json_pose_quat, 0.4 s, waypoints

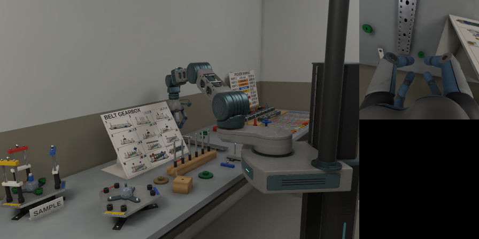R 439 -544 111, 0 0 -100, 96 27 0, 40, tips 0 -29 157, 29 0 157, 0 30 157, -29 0 157. Base. Camera 401 1010 492, 1 -98 -22, -100 0 -4
{"arm": {"position": [0.439, -0.544, 0.111], "rotation": [0.000, -0.603, -0.798, 0.001], "gripper": 0.040, "thumb": [0.000, -0.029, 0.157], "index": [0.029, 0.000, 0.157], "middle": [0.000, 0.030, 0.157], "ring": [-0.029, 0.000, 0.157]}, "base": [0.000, 0.000, 0.000]}

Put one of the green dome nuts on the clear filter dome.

{"arm": {"position": [0.442, -0.538, 0.043], "gripper": 0.031, "thumb": [0.000, -0.027, 0.157], "index": [0.024, 0.000, 0.156], "middle": [0.000, 0.025, 0.156], "ring": [-0.024, 0.000, 0.156]}}
